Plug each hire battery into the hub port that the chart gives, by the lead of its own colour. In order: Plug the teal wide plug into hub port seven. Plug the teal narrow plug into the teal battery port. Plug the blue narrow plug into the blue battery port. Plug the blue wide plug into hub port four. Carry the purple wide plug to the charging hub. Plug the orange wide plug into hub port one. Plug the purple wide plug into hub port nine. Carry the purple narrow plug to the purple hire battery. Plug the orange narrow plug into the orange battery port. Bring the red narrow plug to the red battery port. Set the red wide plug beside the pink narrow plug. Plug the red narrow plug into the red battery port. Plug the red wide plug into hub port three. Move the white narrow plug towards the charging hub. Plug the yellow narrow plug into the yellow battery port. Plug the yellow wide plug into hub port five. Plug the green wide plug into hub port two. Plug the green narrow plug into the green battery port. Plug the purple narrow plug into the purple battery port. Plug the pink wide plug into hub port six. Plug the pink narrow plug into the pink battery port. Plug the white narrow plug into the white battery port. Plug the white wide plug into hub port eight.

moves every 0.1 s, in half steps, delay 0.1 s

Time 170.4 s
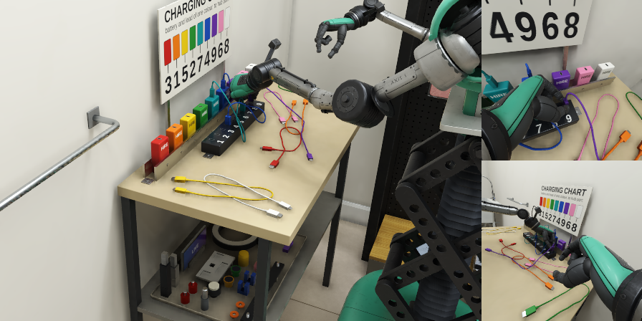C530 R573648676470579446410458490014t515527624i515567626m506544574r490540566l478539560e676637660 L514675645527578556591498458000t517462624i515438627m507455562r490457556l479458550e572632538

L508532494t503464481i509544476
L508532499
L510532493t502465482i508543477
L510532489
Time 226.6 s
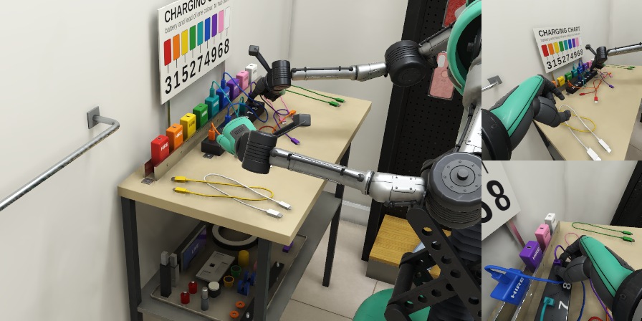C530 R518677647446578533547496588000t517538624i517555625m507545563r490543556l478542551e616632609 L512648514517578560554543427014t515474625i515432625m506456574r490460566l478461560e590620434

R503522501499500498500
R497522503
R499520503
R503518501
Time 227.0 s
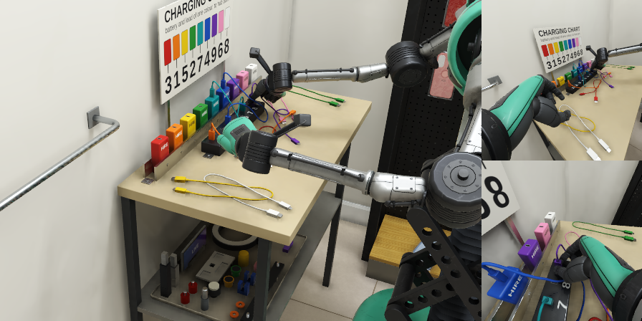C530 R518678647446577533547495588000t517538624i516555625m507545563r490543556l478542551e616633609 L512648514517578560554543428014t515474625i515432625m506456574r490460566l478461560e590620434

hold
R501518502
Rt500527488
R499518503
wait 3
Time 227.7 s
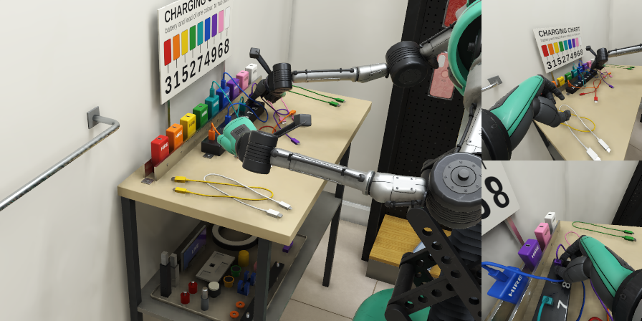C530 R518678647445577533547496588000t517538624i516555625m507545563r490543556l478542551e616633609 L512648514517578560554543428014t515474624i515432625m506456574r490460566l478461560e590620434

R499520503
R497522503
R501522502t501528487
R503524501
R499524503
R498524505
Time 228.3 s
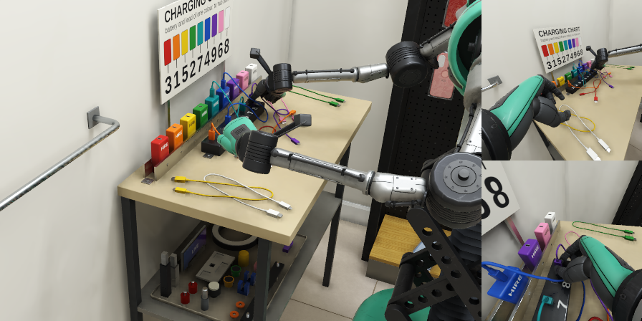C530 R518679647445577533547495588000t518538624i516555625m507545563r490543556l478542551e616633609 L512648514517578560554543428014t515474624i515432625m506456574r490460566l478461560e590620434

hold
R499526503
hold
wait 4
R498512501
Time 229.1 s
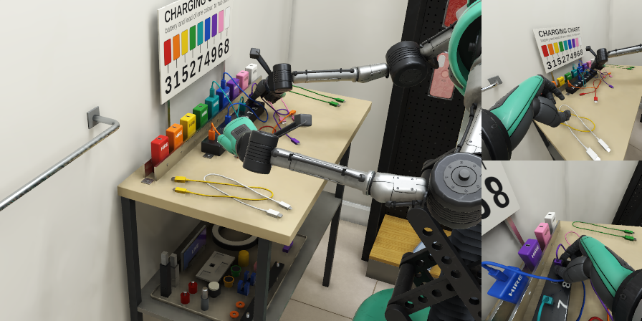C530 R518679647445577533547495588000t518538624i516555625m507545563r490543556l478542551e616633609 L512648513517578560554543428014t515474625i515432625m506456574r490460566l478461560e590620434

R497502499
R497496499
R497494499
R499494498
